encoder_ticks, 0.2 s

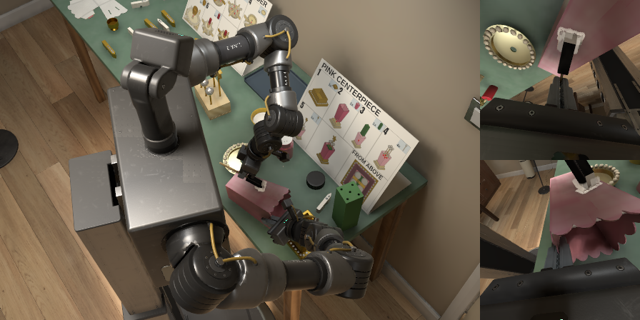R joints 57 -1 -129 71 -8 23 -139, 282 122 45, -47 68 -56, 82 57 0, 2. L joints 73 29 -121 124 -71 -12 -25, 242 248 139, -36 13 -92, -48 -88 7, 4. Torso joints 926. Base. Camera 91 -679 1565, 9 56 -82, 97 -24 -6
2696,2040,578,2859,1953,2311,471,2,2883,2376,671,3460,1243,1916,1759,4,926,0,0,2048

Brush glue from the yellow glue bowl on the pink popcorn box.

2697,2037,576,2858,1949,2314,473,0,2907,2328,684,3418,1244,1966,1764,0,926,0,0,2048
